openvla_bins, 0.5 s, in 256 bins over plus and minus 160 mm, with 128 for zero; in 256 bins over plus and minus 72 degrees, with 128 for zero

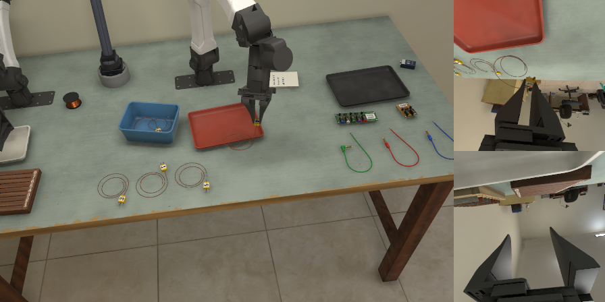R -636 -6 1097, 17 87 -46, 98 -12 14, 75. L 82 -85 1118, -6 96 29, 98 11 -18, 15. Camera 1692, -5 -66 -75

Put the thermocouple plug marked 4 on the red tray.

128 128 128 128 128 128 255 84 76 175 136 130 131 34
